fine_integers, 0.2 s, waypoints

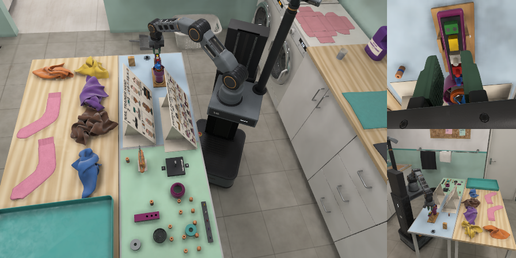R -143 -550 181, -1 -1 -100, -47 88 -1, 24. Base. Camera 1162 9 1347, -56 -10 -83, -28 96 7
-14263,-54967,18120,7657,-30385,164,2386,0,0,0

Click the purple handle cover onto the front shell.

-9410,-53597,20409,9108,-29988,169,4786,14,0,4
